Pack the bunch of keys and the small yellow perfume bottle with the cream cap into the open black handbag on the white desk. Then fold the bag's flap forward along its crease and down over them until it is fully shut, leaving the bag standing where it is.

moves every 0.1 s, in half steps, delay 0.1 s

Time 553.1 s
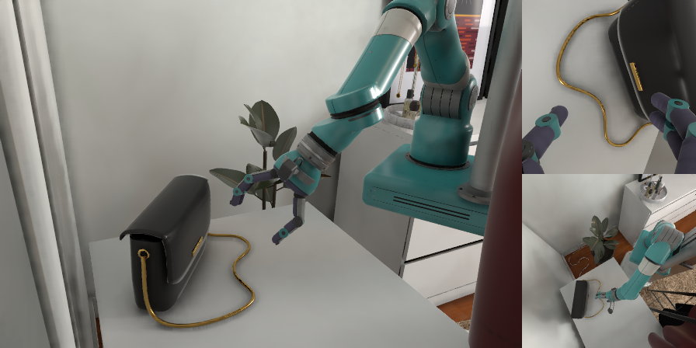C523 R502583395439579490426448543075t500455622i510544623m490544623e577501439

done
